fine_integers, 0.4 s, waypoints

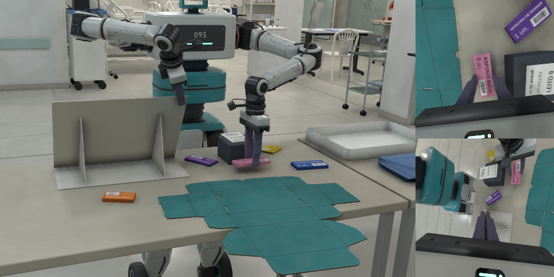R 397 -156 249, -47 32 -82, 87 -3 -50, 3. L 449 88 37, 0 0 -100, -100 -3 0, 43. Base. Camera 1892 -666 607, -89 36 -29, 37 93 3
39745,-15556,24897,-19061,-16936,1859,262,44868,8837,3667,-22595,21826,-79,4346,0,0,0

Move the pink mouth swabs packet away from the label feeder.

39771,-15910,24896,-19046,-16945,1858,0,44820,8771,11049,-22598,21832,-42,3757,0,0,0
